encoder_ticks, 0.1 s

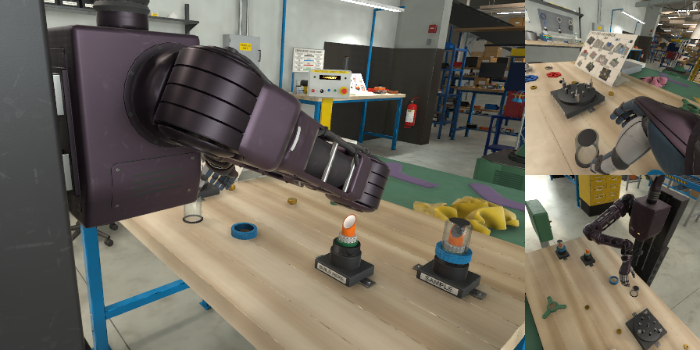R joints 64 6 -92 123 23 -74 106, 317 215 96, -17 51 -84, 92 38 4, 64, tips 13 1 105, 18 77 105, 3 77 105, -11 77 103, -23 78 91. Torso joints 688. Base. Camera -154 -488 380, 65 70 -29, 74 -67 4
2780,2116,999,3448,2310,1209,3258,64,13,1,105,18,77,105,3,77,105,-11,77,103,-23,78,91,688,0,0,2048

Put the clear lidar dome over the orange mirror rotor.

2757,2113,1007,3432,2311,1221,3274,64,13,1,105,18,77,105,3,77,105,-11,77,103,-23,78,91,688,0,0,2048
